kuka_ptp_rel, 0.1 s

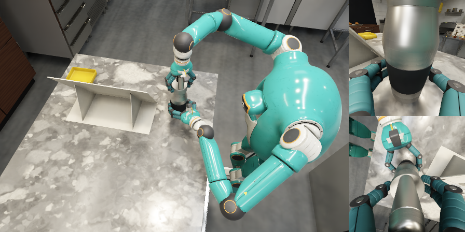R joints 111 34 -69 76 -76 100 -136, 478 -1 1122, 1 1 -100, 91 41 2, 61, tips 0 -40 145, 12 37 146, -12 40 146. L joints 46 51 -49 123 -155 30 -52, 479 -1 994, 59 -76 -26, -79 -61 -1, 71, tips 0 47 145, 12 -41 147, -12 -41 146. Torso joints 482. Base. Camera 409 697 1912, 7 -56 -82, -99 -16 2

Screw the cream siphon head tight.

R: PTP_REL {A1 0.70, A2 0.13, A3 -1.57, A4 -0.34, A5 1.23, A6 -1.00, A7 10.41}
R: GRIP(43.8)
R: SET_thumb({thumb_x 0.0, thumb_y 4.7, thumb_z -2.7})
R: SET_index({index_x 0.0, index_y -5.4, index_z -2.1})
R: SET_middle({middle_x 0.0, middle_y -4.6, middle_z -2.0})
L: PTP_REL {A1 -0.09, A2 -0.03, A3 -0.07, A4 -0.10, A5 -0.01, A6 -0.09, A7 -0.01}
L: GRIP(56.1)
